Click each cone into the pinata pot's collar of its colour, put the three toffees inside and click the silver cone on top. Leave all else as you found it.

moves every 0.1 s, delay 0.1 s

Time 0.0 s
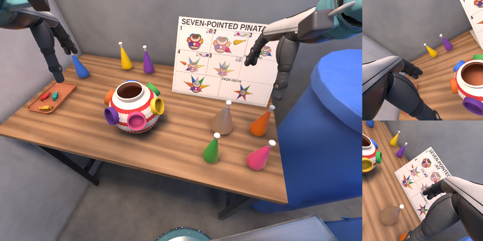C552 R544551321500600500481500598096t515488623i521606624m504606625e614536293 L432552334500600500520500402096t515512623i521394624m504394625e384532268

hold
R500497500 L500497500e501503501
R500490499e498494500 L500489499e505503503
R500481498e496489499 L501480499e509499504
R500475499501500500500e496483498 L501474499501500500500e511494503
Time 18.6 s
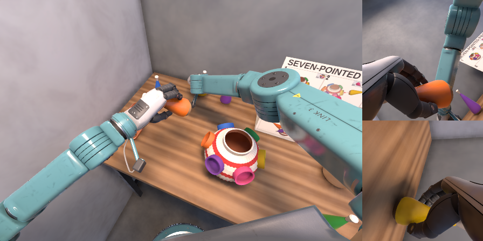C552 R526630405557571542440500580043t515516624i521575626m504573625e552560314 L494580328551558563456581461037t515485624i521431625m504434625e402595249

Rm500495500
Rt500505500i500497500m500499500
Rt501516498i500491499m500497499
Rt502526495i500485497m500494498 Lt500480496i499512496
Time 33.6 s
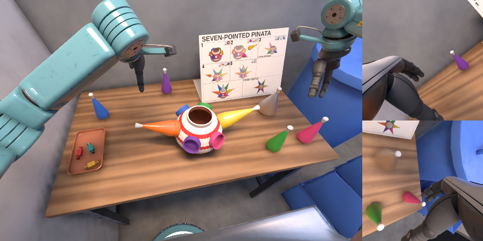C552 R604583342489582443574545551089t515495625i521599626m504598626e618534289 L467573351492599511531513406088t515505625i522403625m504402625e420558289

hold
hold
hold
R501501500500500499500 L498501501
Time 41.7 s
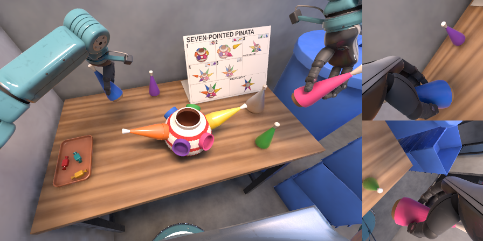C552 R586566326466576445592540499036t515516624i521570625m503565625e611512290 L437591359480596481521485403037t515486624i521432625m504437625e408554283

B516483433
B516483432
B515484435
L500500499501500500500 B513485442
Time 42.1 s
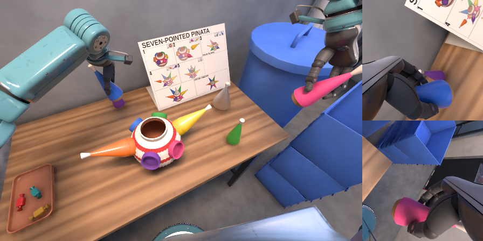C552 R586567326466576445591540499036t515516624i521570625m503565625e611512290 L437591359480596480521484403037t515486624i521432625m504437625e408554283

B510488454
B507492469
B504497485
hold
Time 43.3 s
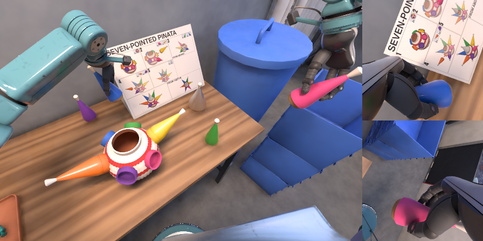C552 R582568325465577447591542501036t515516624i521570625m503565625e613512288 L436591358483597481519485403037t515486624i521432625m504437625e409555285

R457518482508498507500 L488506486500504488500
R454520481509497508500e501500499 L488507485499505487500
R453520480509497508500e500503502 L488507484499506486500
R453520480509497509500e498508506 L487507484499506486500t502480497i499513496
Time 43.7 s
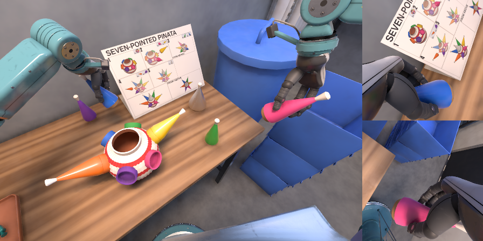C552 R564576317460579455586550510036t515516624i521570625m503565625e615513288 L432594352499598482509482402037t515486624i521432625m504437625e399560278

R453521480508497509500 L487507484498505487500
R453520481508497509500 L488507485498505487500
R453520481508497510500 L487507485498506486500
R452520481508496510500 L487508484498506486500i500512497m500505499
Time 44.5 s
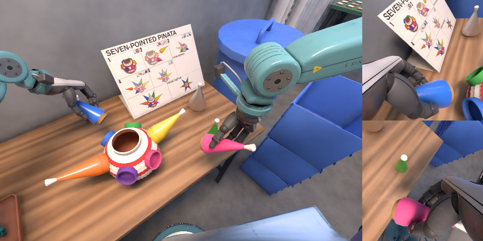C552 R523593301444576468569565532036t515516624i521570625m503565625e602515301 L423600338532591473484477404037t515486624i521432625m504436626e385567261

R453522482507495510500e457509525 L489508485497506487500t502478496i499515495m501507497
R454522485506496510500 L495511484497505488500t502479496i500514496e496508489
R456522489505496508500 L502515484497505491500t501481497i500512497m500506498
R464519497504497506500 L508512488498503495500t501479496i500514496
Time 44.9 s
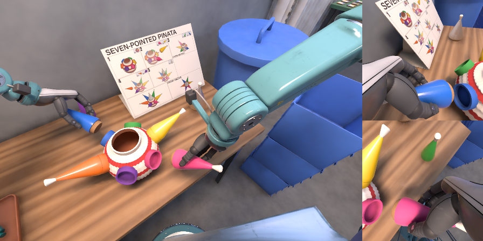C552 R504602294436571470557570543036t515516624i521570625m504565625e584518311 L420603331546582466472477407037t516486624i521433625m504437626e383570255

R475517503 L511512491t501481497i499512497m500505498
R487510506 L508506496
L503503499500500500500
hold
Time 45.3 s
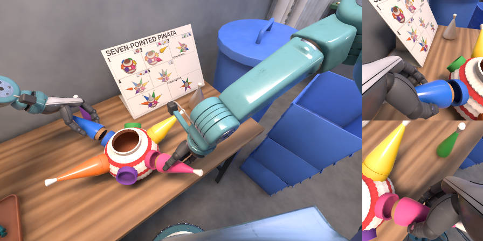C552 R494608295434569471554571546037t515516624i521570625m504565625e573525316 L423608328547581464470477408037t515486624i521432625m504436626e383573253

L500500500
hold
R498501501 L501501499
R497502502 L503501498
R496502503 L504502498
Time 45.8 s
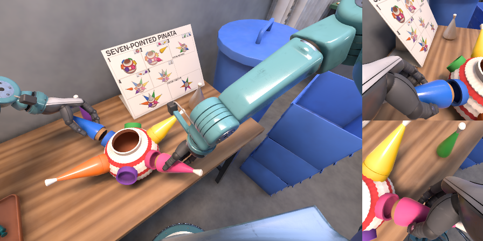C552 R494608295434569471554571546037t515516624i521570625m504565625e572525316 L424608328547580464470477408037t515486624i521432625m504436626e383573253

R496502503500501500500 L505502498
R495502503 L505502498
R495502502 L505502498
R495502502 L505503498
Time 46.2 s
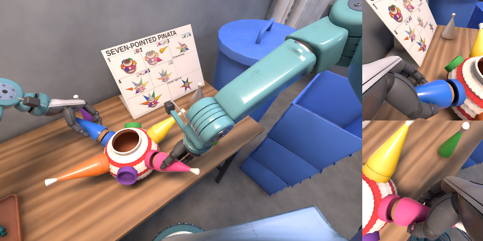C552 R492609296434569472554571546037t515516624i521570625m504565625e571526316 L425609328547581464470477408037t515486624i521432625m504436626e383574252

R495502502 L505503498
R495502502 L505502498
R496502502 L504502498
R496502502 L504502498
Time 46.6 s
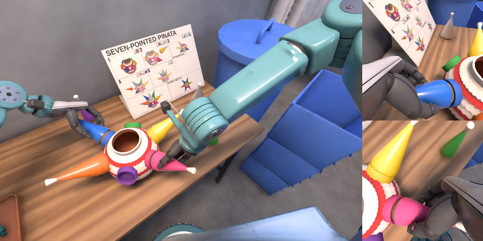C552 R490610297434569471554571545037t515516624i521570625m504565625e569526317 L428610327547580464470477408037t515486624i521432625m504436626e383574252

R495502502 L505502497
R495502502 L505502497
R494501503 L506502497500500500500t502480497i500514496m500507497
R493502503 L507503497t502477496i500516495m500508497
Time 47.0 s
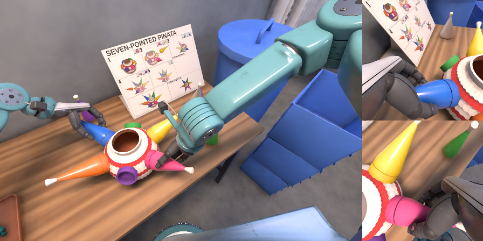C552 R489611298434569471554571545037t514515624i521570625m504565625e567527317 L429610326547581465470477407038t514486624i520432625m504436626e383575251

R491503504 L509504496t503475496i500517495m501509497
R490503505t506529493i499484496m501489496 L510505495t505473495i500518495
R500500500500500500500t505529494i500483496m501490497 L499500500500500500500t504473495i500517495m501509496
R500499499 L499500500500501499500
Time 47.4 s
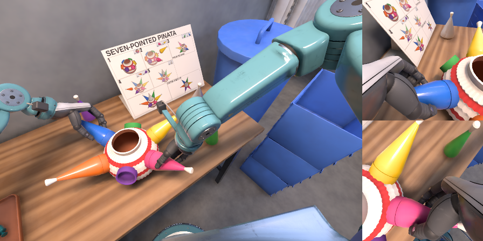C552 R488611298434570471555570545038t511515624i520570625m503565625e566528317 L429610326547581466471477407037t512486624i521432625m504436626e383575251

hold
hold
hold
hold
R499499500501500501500 L499499500
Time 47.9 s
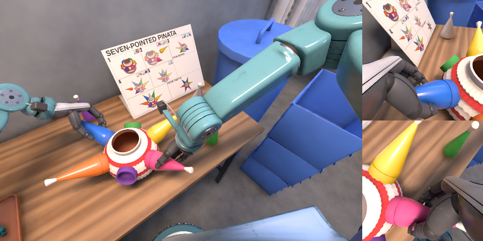C552 R489611298435570471555570545037t514515624i522570625m504565626e567527317 L429610326547581465471477407037t514486624i521432625m504436625e383575251

R501499499 L498499501
R502498499 L497498501
L497498501
R502499499t501528494i498482495 L497498501500500500500
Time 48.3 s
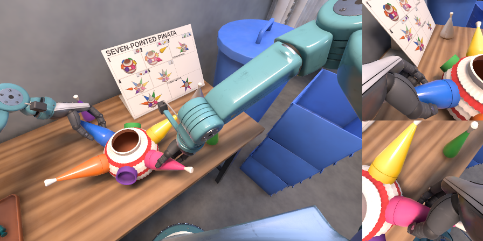C552 R489611298434570472555570546037t515516624i522570626m504566626e567527317 L429610326547581465470477407037t514486624i522432625m504436625e383575251

hold
Lt500473495
hold
L500500500500500500500
hold
Rt500528494
hold
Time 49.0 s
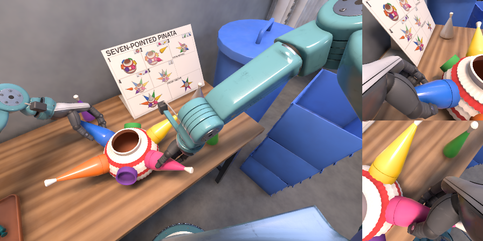C552 R489611298434570472554570546037t514515625i521570626m504566626e567527317 L429610326547581465470477407037t514486624i522432625m504436625e383575251

L500500500
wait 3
Rt500527494i500483495 Lt499474495i499516495m501508497
R503498499t500513498i500492498m500495498 L498498501t499487498i499508498m500504498
Rt500499500i499500500m500500501 L497497502t500501500i500499500m499500500
R503497500i499501500m500501500 L496497502500501501500m500499500
R504496500t500499500i500502500m500502500 L497497502t500502500i500499500m500498500
R507492501t500498500i500502500m500502499 L499498501499502501500t500502500i500498500m500497500
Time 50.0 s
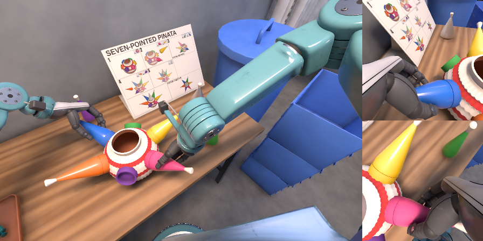C552 R489610297434570472555570546040t514514625i521571626m504567627e568527317 L428610326547581465470477407039t514487624i522431625m503435626e383575251

R511488502t500497500i500503500m500503500 L499497502498503501500t500504500i500496500m500497500
R516483503t500494500i500508500m500512499 L496493504496506503500t501506500i500489500m500486500
R519479503499499499500t501490499i500513499m500518499 L494490505495509505500t501510500i500485500m500483500
R519475502498499497500t501487499i500516499m500519499 L493487507494511507500t501513500i500483500m500479500
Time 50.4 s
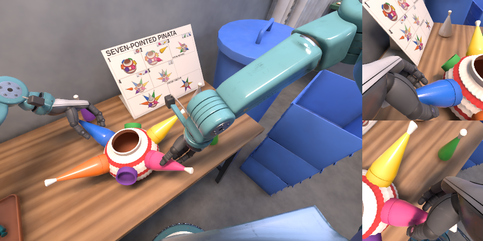C552 R495604298434569472554570546052t514509625i521578626m504576626e577522314 L426608327542581458464472411053t514492625i522423626m504425626e385572258

R516473500497498494500t501485500i500517500m500518500 L492485508493512509500t501515500i500483500m500481500
R511474498496497492500i500512500m500513500 L492483510492513510500t500510500i500488500m501486500
R507476497495497491500t500497500e495479494 L492482513494512511500t500503500
R505478496495496490500 L495479521499505512500t500498500
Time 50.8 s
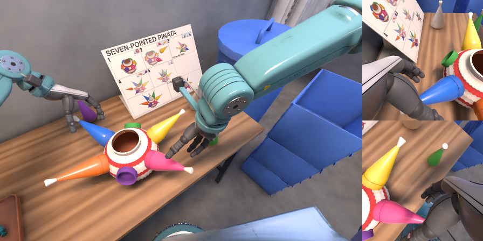C552 R501594298440573468558568545087t515494625i521596625m504596626e581515312 L423602330525580445455460420088t515507624i522404626m504404626e390565268

R504479495495496489500t500502500 L499476527506499513500t500497500
R504479495495496490500 L501476531510495513500
R504479495496496490500 L502478532511494512500
R504481496496496491500 L503479531511494512500
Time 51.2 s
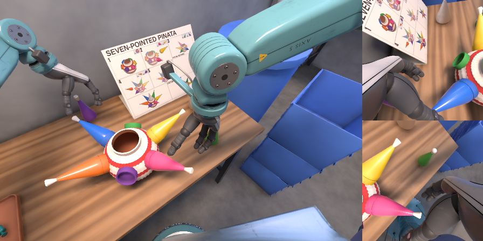C552 R504584296455579458567561543088t515495625i521598625m504599625e576507310 L421592343508587451464457417088t515505624i522402626m505402626e397554279

R503484496496496492500 L503480529511494511500
R503487497497497494500 L503484524509495510500
R502490498498498495500 L502488518507497507500
R501494499 L501493510504499504500
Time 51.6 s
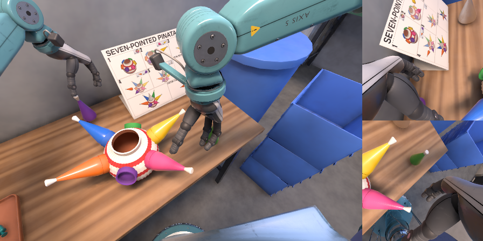C552 R506578294465581453570556544088t515495625i521598625m504599625e574504309 L422585353499593463475464410088t515505624i522402626m505402626e401549282

hold
R500500500
hold
B500501500
B496509499
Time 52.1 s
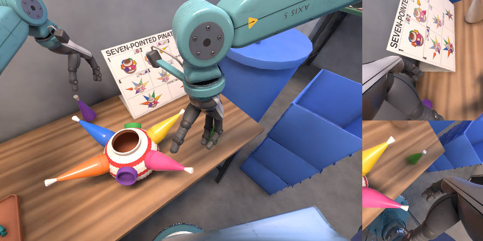C552 R506577294467581452571555544088t515495625i521598625m504599625e573504309 L422583356496594466477466409088t515505624i522402626m505402626e402548283

B491523498
B487535497
B486538497
B488530497
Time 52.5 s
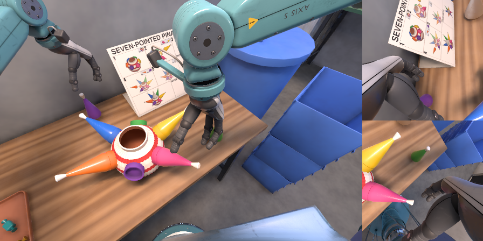C552 R506577294467581452571555544088t515495625i521598625m504599625e571504308 L422583356496594466477466409088t515505624i522402626m505402626e400548283

B494515499
hold
hold
hold
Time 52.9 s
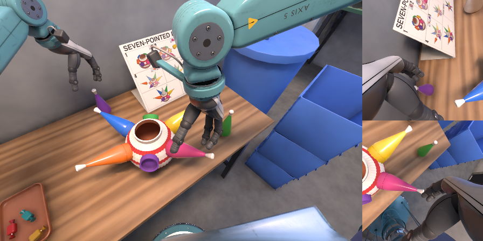C552 R506577294467581452571555544088t515495625i521598625m504599625e573504309 L422583356496594466477466409088t515505624i522402626m505402626e402548284

hold
hold
hold
R504503508500497497500 L500502502502499502500
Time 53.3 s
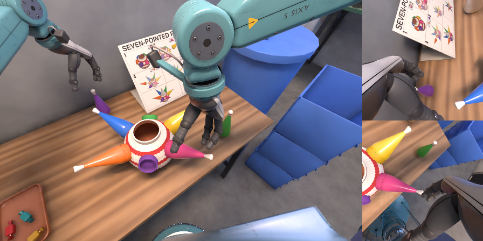C552 R506577294467581452571555544088t515495625i521598625m504599625e573504309 L422583356496594466477466409088t515505624i522402626m505402626e402548284

R507507515501493494500 L500504504503498504500
R510510522501489492500 L499506506504497506500
R512511526501487490500 L500507507506496507500
R513512528502487489500 L500509508507496508500
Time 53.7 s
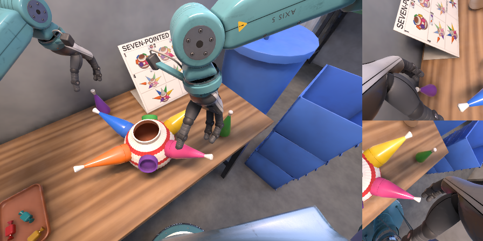C552 R510580301480584450570548552088t515495625i521598625m504599625e570506311 L421585358491595470483469406088t515505624i522402626m505402626e402549283

R513513528503486490500 L499510509507496509500
R514513528504486490500 L499510509507496509500
R514513527504486490500 L500509509507496509500
R513513526504486490500e488502502 L500509509506496510500
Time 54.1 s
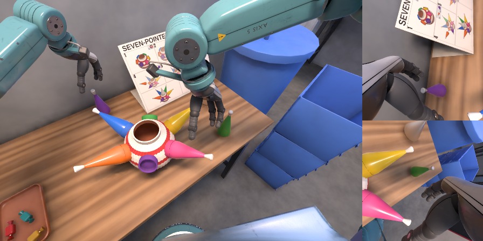C552 R516585311501587451566537566088t515495625i521598625m504599625e567508312 L421589362482596478491476403088t515505624i522402626m505402626e402551283

R513513527504486490500 L500510510506496510500
R513512527505486491500 L500510510506496510500
R513513526505485491500 L499511509506497510500
R513513525505485491500 L500510509506497510500
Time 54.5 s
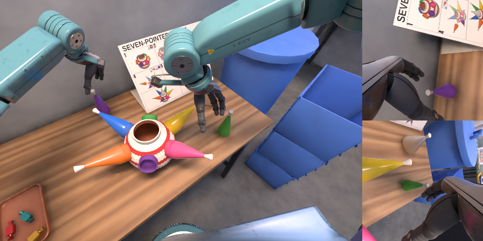C552 R522590323523588458555524580088t515495625i521598625m504599625e563510313 L420593366469594485500484401088t515505624i522402626m505402626e405553284

R513512525505485491500 L500510510506497511500
R513512525506485492500 L500510510505497511500
R513513524506485492500 L500511510505498511500
R513512523506486493500 L499510509504498510500
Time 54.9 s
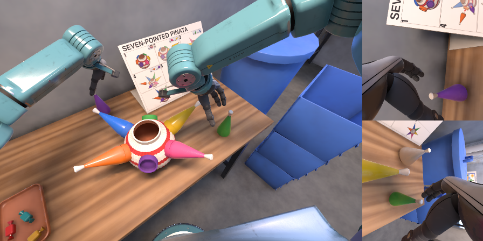C552 R529596335543586472538512592088t515495625i521598625m504599625e560513314 L420597370455589491506493400088t515505624i522402626m505402626e409555286

R512511521505487494500e502507502 L499508507503498508500
R510509517504489495500e507510503 L500506506502499506500
R507507512503492496500e506510503 L500505505502499505500
R504503507502496498500
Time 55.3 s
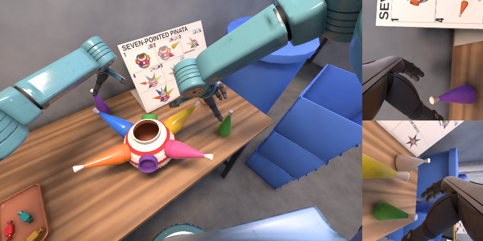C552 R534600344555583486520502598088t515495625i521598625m504599625e561515315 L419600373445583494509498400088t515505624i522402626m505402626e414556287

hold
hold
hold
R504514499t500502500i500496500m500497500e507515503 L496514500t500496500i499502499m500502499
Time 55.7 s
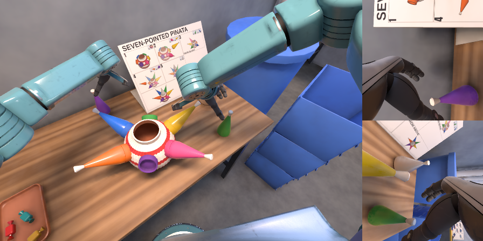C552 R535601346557582490517500599088t515495625i521598625m504599625e562517316 L419601374443582494510500400088t515505624i522402626m505402626e416557288

R509528499501499500500t500504500i500494500m500495500e510526505 L491528499t500494500i499504499m500504499
R512538498t500504500i500494500e512533505 L488539499500500501500i500504500m500505500
R513541498t500504500i500494500m500495500e510536504 L487541499t500495500i500506500m500505500
R512542498t500504500i500494500m500495500e508536503 L487542499t500495500i500506500m500505500
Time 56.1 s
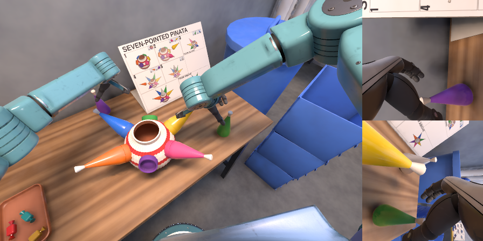C552 R538611346557582491516500599079t515499625i521592625m504595625e565527317 L416611374443582494510500400079t515500624i521406625m505406625e416561287

R511537499t500504500i500494500m500495500e510534500 L488537500t500495500i500505500m500505500
R509530498t500504500i500494500m500495500e507526499 L491530499t500495500i500506500m500505500
R508522498t500503500i500494500m500495500e503517499 L493521498t500495500i500506500m500505500
R504512499t500504500i500495500m500495500 L496512499t500495500i500506500m500505500
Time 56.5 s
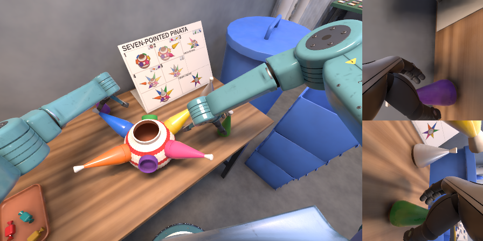C552 R543626345557582491516500599068t515504625i521585625m504588625e568540318 L411626374442582494510500400067t515494624i521413625m505412625e419567285

Ri500495500m500495500 Lt500495500i500505500m499505500
Rt500504500i500495500m500495500 Lt500495500i500505500m499505500
Rt500504500i500495500m500495500 Lt500496500i500505500m500505500
Rt500504500i501495500m500495500 L500500500t500496500i500505500m500505500
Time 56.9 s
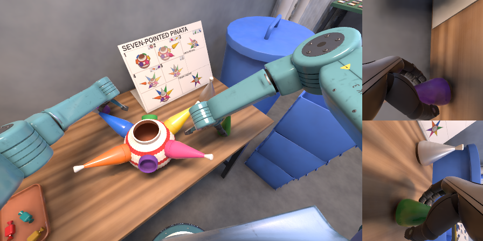C552 R544629345557582491516500599057t515508625i521578625m504582625e568542317 L410629373442582494510500400054t515488624i521420625m504418625e420568285

Rt500504500i501495500m500495500 Lt500496500i500505500m500505500
Rt500504500i500496500m500495500 Lt500496500i500505500m500505500
Rt500504500i500496500m500495500 Lt500496500i500501500m500505500
Rt500505500i500495500m500495500 Lt500501500i500499500m500505500
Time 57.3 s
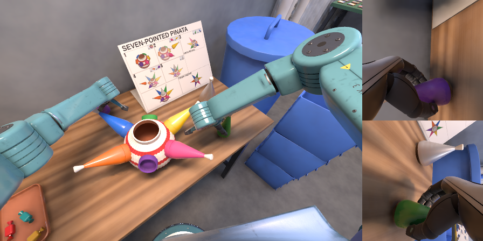C552 R544629345557582491516500599047t515512625i521572625m504576625e568542317 L410629373442582494510500400044t515484624i521426625m504424625e420568285

Rt500500499i500501500m500495500 Lm500505500
Rt500499500i500501500m500495500 Lm500505500
Rm500495500 Lm500505500
Rm500495500 Lm500502500
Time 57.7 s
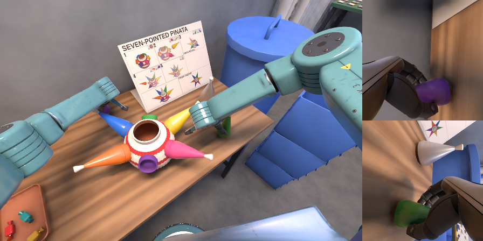C552 R544629345557582491516500599043t515513624i521572626m504570625e568542317 L410629373442582494510500400043t515485624i521424625m504430625e420568285

Rm500495500 Lt501489499i500506499m500502499
Rt500507499i500496499m500499499 Lt502478496i500512498m500504498
Rt501516498i499491498m500497498 Lt502472494i500516497m500508497
R500499500t501518498i499491498m500496498 L500499500t501479495i500513497m500507497
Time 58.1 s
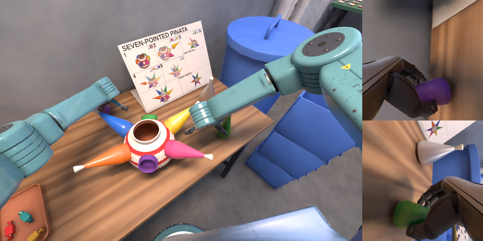C552 R544629345557582491516500599042t515512625i521571625m504566626e568542317 L410629373442582494510500400038t515482624i521426625m504432625e420568285

R500492500t501518498i499490498m500494498 L500492500t501478495i499515497m501510497
R501482501500500501500t501518497i500489497 L501482500
R503471503499501503500t501520496i500487497m501491497 L505470497500499498500t501483497i499513498m501508498
R506464506498502506500 L511462494500498495500
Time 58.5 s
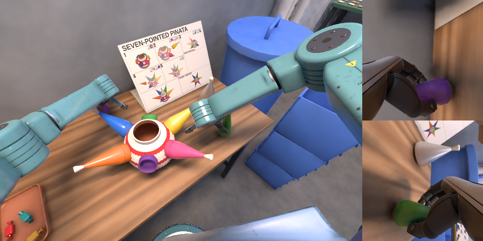C552 R544626345556582491516500599038t515516624i521570625m504566625e570539317 L410626373443582494510500400036t515481624i521427625m504432625e418567285

R511466511497502510500t501521496i500486497 L521461489501496491500t501481496i500513497e482486498
R515472515496503513500t501523495i499485496m500491497 L530464485501495488500t502477495i500514496m500508497e486487498
R516476517495503515500t502526495i499483496m500490497 L535467483501494486500t502475494i500516496m500509497
R516477517495503516500t502524495i499485496m500491497 L535467482501493485500t502473494i499516496m500510497
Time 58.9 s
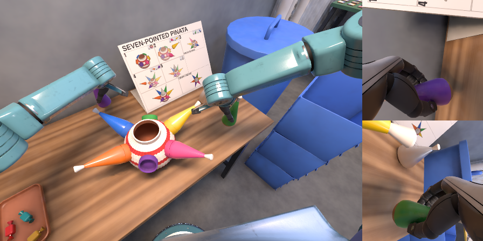C552 R548612349544589486519506598037t515516624i521570625m504566625e583530314 L419610369453588493514500401036t515482624i521428625m504433625e410562284

R516477517495503516500t501520497i500488497m501493498 L535467482502493485500t502473493
R516477517495502515500 L535467482502493486500
R517477517495501515500 L536467482502494486500
R516478517494501515500 L536468482502494485500
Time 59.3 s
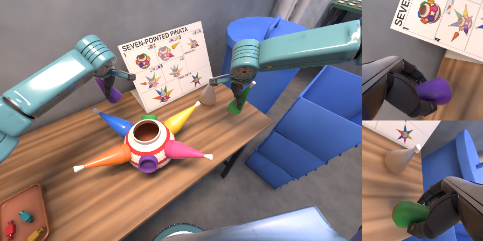C552 R554603356522595478520518596037t515515625i522569625m504566626e597526307 L434597362473596493523500403036t515481624i521428625m504433625e408560284

R516479516494501515500 L535469482503494486500
R514480515495501514500 L532471483503494487500e505495504
R512484512496500511500t502520496 L527476486502495489500
R509488509497500509500 L521481489501496492500
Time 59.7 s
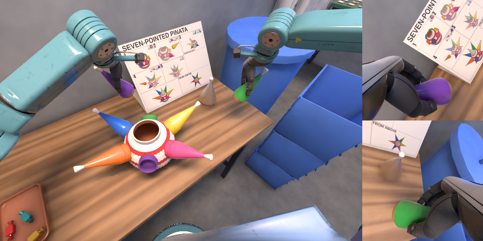C552 R560593363499595469515531594037t515515625i522569625m505566626e606525301 L451582354495600497532499405036t515481624i521428625m504433626e410558285

R505494505 L512490494501498495500
hold
hold
hold
